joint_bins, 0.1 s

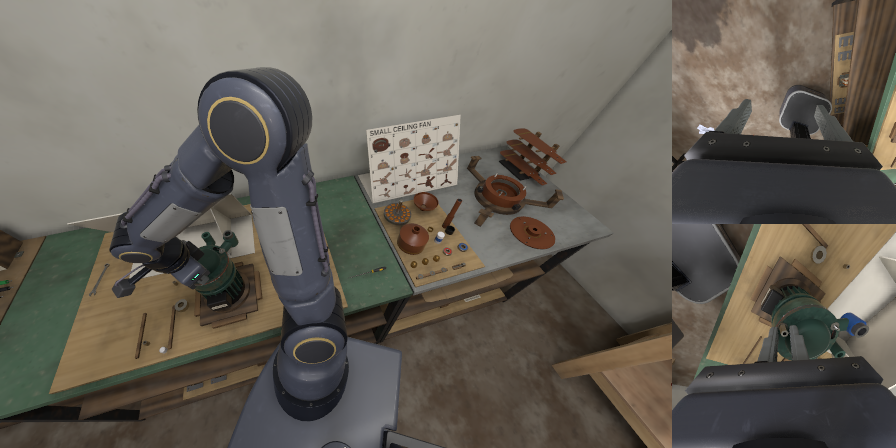R joints -19 11 -18 121 -34 49 -45, 378 -262 239, 8 -15 -98, 93 -35 13, 16. L joints -33 32 -77 86 16 73 -26, 436 400 324, 0 -1 -100, 26 -96 1, 92. Torso joints 565. Base. Head -76 52. Camera -10 -73 793, 14 -60 -78, -97 -24 0

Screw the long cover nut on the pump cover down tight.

132 128 133 128 126 129 89 38 128 128 128 128 128 128 128 214 128 128 128 128 128 128
